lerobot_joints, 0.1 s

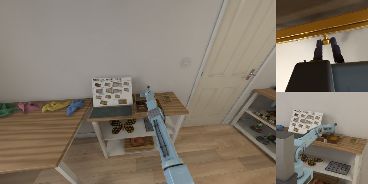R joints -4 81 -28 24 37 28 154, 947 -13 841, 82 1 -58, -1 100 0, 21. Torso joints 444. Base. Camera 30 176 1454, 85 -8 -52, -10 -100 0
{"j1.pos": -4.0, "j2.pos": 80.6, "j3.pos": -28.1, "j4.pos": 24.4, "j5.pos": 37.1, "j6.pos": 28.1, "j7.pos": 153.6, "grip.pos": 29, "t1.pos": 443.9, "forward.pos": 0.0, "left.pos": 0.0, "turn_left.pos": 0.0}

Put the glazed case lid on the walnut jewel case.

{"j1.pos": -4.4, "j2.pos": 77.7, "j3.pos": -28.4, "j4.pos": 26.1, "j5.pos": 36.5, "j6.pos": 29.7, "j7.pos": 153.1, "grip.pos": 0, "t1.pos": 444.0, "forward.pos": 0.0, "left.pos": -0.1, "turn_left.pos": 0.0}
